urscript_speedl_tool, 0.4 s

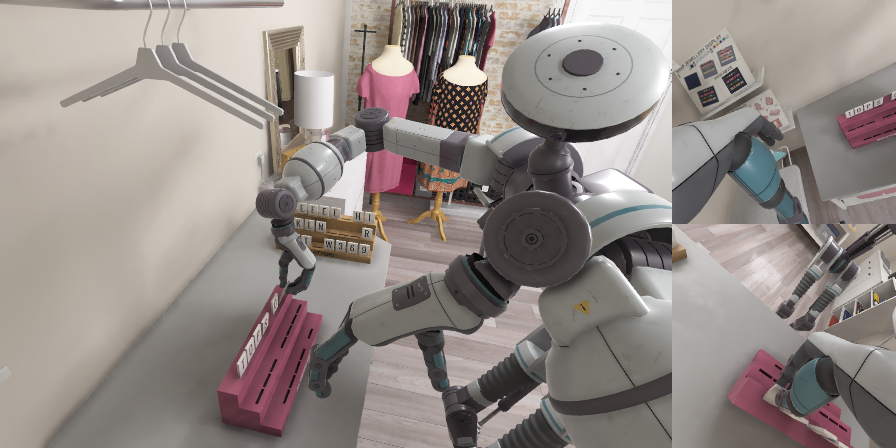R -106 719 882, -36 93 -8, 91 34 -23, 1, tips 21 47 153, 30 68 154, 6 69 155. L 76 398 318, 1 100 0, 100 -1 -2, 119, tips 21 14 152, 30 -130 154, 6 -130 154. Base. Camera 894, 2 50 87, 100 -5 0

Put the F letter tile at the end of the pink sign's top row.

speedl(in_tool([0.003, -0.024, 0.011, -0.46, 0.06, -0.03]), a=5) # right
rq_move(255) # right
set_thumb([0.000, 0.000, 0.000]) # right
set_index([0.000, 0.000, 0.000]) # right
set_middle([0.000, 0.000, 0.000]) # right
speedl(in_tool([0.000, 0.000, 0.000, 0.00, 0.00, 0.00]), a=5) # left
rq_move(0) # left
set_thumb([0.000, 0.000, 0.000]) # left
set_index([0.000, 0.000, 0.000]) # left
set_middle([0.000, 0.000, 0.000]) # left
set_base([0.000, 0.000, 0.000])
